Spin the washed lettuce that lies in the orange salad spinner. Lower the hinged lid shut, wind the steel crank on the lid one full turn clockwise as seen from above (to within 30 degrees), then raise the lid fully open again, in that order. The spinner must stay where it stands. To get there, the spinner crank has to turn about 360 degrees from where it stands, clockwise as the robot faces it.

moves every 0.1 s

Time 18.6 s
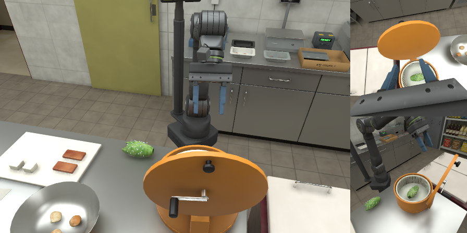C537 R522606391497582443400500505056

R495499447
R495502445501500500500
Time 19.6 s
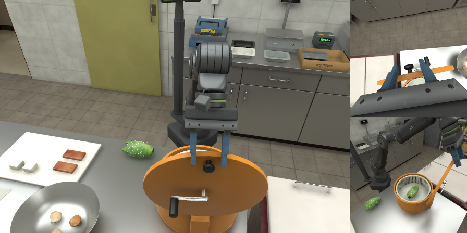C537 R519613354497586448400500505056

R501507514507500500500
R502506522510500499500
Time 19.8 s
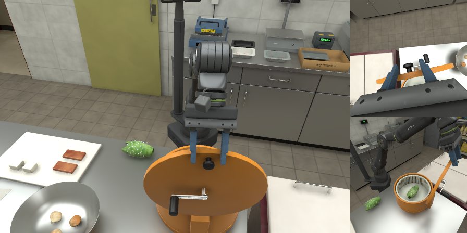C537 R520613357497588453400500505056

R502509525513500499500
R501510522512500500500
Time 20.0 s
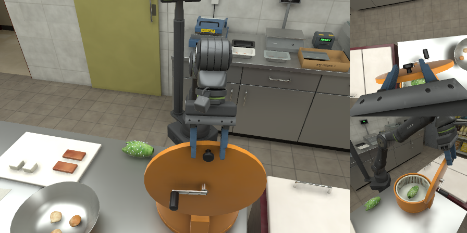C537 R520615363498592461400500505056

R501509516509500500500
R501505510505500500500
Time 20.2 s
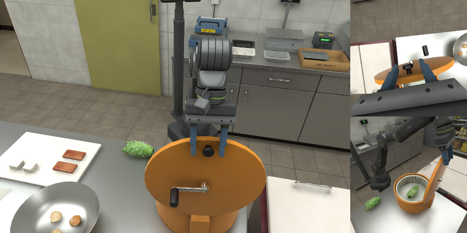C537 R520616366498594466400500506056

hold
R500503499
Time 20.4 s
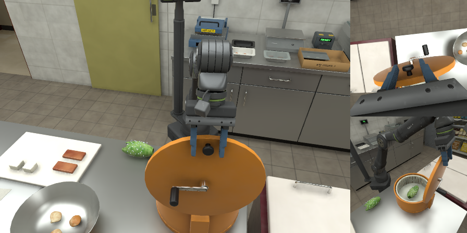C537 R520617366498594467400500506056

hold
R500500500500500500488
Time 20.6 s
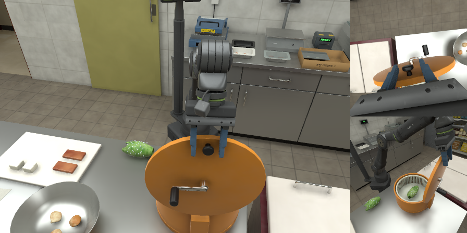C537 R520617366498594467400500505056

R501501501
R502503501500500500460
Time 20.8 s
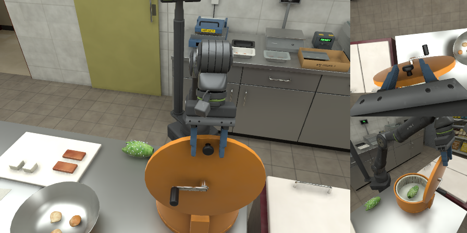C537 R520617366498594467400500505056

R502503501500500500460
R501501501500500500460
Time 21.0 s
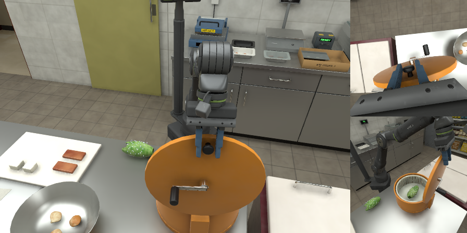C537 R521618366498594467400499505028

R500500500500500499465
hold
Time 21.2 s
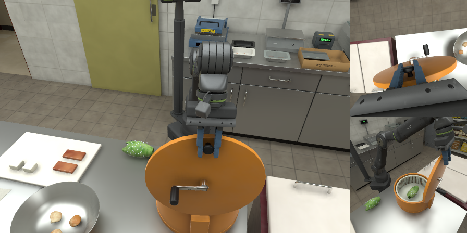C537 R521618366498594467400500505027

hold
R500499502
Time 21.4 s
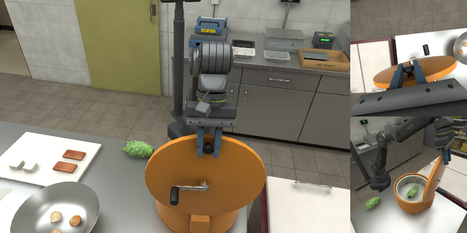C537 R521618366498594467400500505027

R501499512501500500500
R502498524
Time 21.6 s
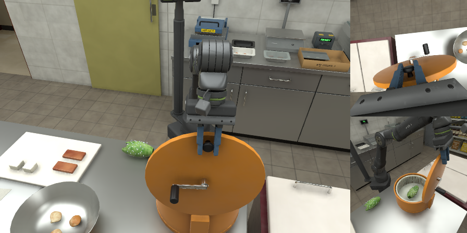C537 R521618369498595468400500505027

R503500537502499500500
R503501548503499499500
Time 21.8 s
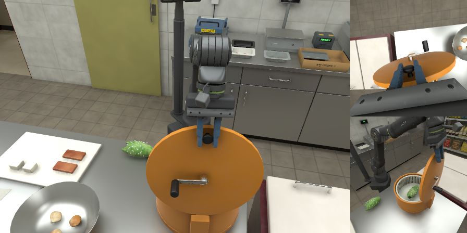C537 R521618378498595469400500505028

R504505553504500499500
R503508553504500500500
